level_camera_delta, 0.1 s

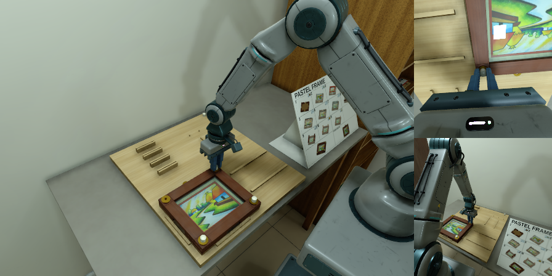R 58 654 654, 0 100 -1, -76 0 -65, 15. Base. Camera 731, 3 63 77, 100 -4 0

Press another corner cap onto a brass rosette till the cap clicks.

R500500500500500500485 B500500500
